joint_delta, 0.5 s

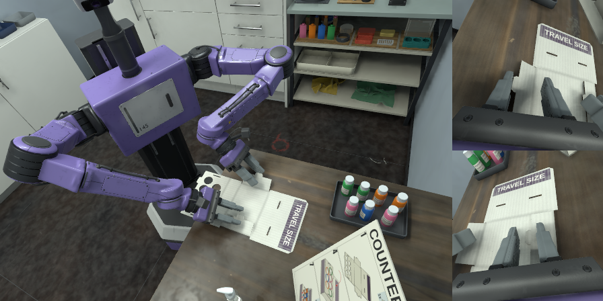R joints 124 21 38 111 -9 19 141, 555 13 27, 56 62 -56, 60 -76 -24, 30. L joints 94 42 77 130 1 117 85, 488 142 34, 70 24 -67, 48 -85 20, 48. Torso joints 560. Base. Camera 943 -144 777, -61 28 -74, 57 80 -17

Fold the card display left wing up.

R490496501490507484507500 L513443534446534494481493 T498 B500500499
